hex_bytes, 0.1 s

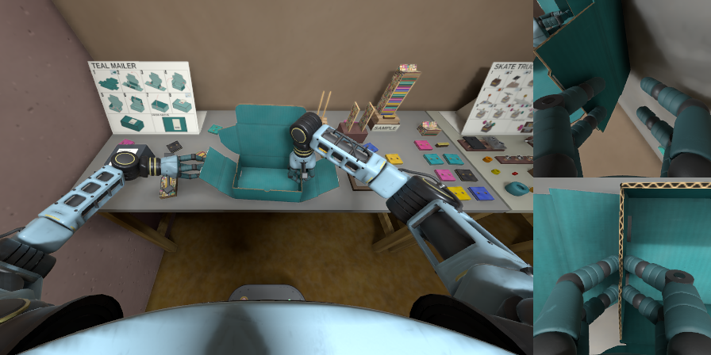R 126 533 385, 9 100 -1, -99 9 4, 0, tips 18 -7 131, 19 8 129, -19 6 128, -19 -8 129. L -231 507 407, 85 42 31, -49 85 20, 35, tips 19 26 132, 19 -25 131, -19 -25 131, -19 25 131. Base. Head 0 54. Camera 1407, 0 81 58, 100 0 0

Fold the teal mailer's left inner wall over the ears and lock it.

800800800800800800FFF8008008008008008008008008008008008007F779B8387F785083678E800800800800800800800800800800800800800800800800800
